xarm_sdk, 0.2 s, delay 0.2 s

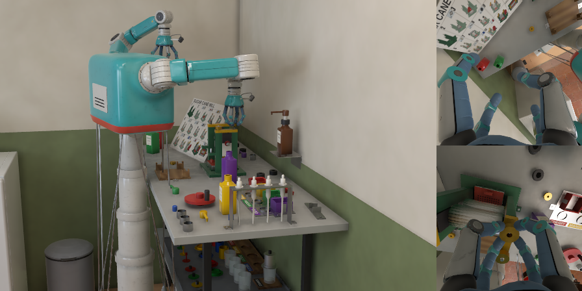R 439 -113 230, 0 0 -100, -74 -67 0, 24, tips 0 -18 121, 19 0 122, 0 19 122, -19 0 121. L 310 348 479, -1 0 -100, -1 -100 0, 38, tips 0 25 123, 63 0 123, 0 -27 123, -63 0 123. Base. Camera -792 -2230 646, 47 86 -21, 88 -48 0
right.set_servo_cartesian([439.1, -113.2, 230.0, -180.0, 0.2, -48.2])
right.set_gripper_position(161)
right.move_thumb(0.0, -18.2, 121.4)
right.move_index(18.7, 0.0, 122.0)
right.move_middle(0.0, 19.1, 121.9)
right.move_ring(-18.6, 0.0, 121.5)
left.set_servo_cartesian([310.2, 347.8, 479.0, 180.0, 0.5, -0.6])
left.set_gripper_position(257)
left.move_thumb(0.0, 25.0, 123.1)
left.move_index(62.8, 0.0, 123.5)
left.move_middle(0.0, -26.5, 123.0)
left.move_ring(-63.2, 0.0, 122.8)
base.move(0.0, 0.0, 0.0)

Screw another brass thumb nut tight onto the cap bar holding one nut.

right.set_servo_cartesian([439.6, -113.7, 223.8, -180.0, 0.2, -35.6])
right.set_gripper_position(58)
right.move_thumb(0.0, -9.9, 117.3)
right.move_index(6.4, -1.0, 116.2)
right.move_middle(0.0, 6.8, 115.9)
right.move_ring(-7.4, -1.0, 116.4)
left.set_servo_cartesian([310.0, 347.9, 478.9, 180.0, 0.4, -0.6])
left.set_gripper_position(255)
left.move_index(63.5, 0.0, 122.8)
left.move_middle(0.0, -27.1, 123.1)
left.move_ring(-63.5, 0.0, 123.0)
